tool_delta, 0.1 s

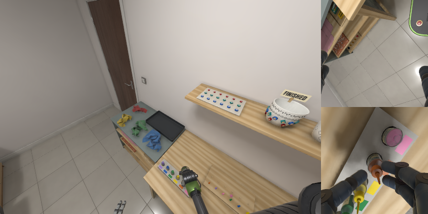R 181 980 267, 0 100 -9, -9 -9 -99, 20, tips 0 -19 145, 12 18 146, -12 18 146. L -217 833 43, 3 88 48, -4 48 -88, 126, tips 0 75 145, 12 -74 147, -12 -74 147. Base. Camera 1845, 0 65 76, 100 0 0

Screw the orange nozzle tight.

R500500500500500500499t500502500i500499500m500498500 L500500500500500500500 B500500500
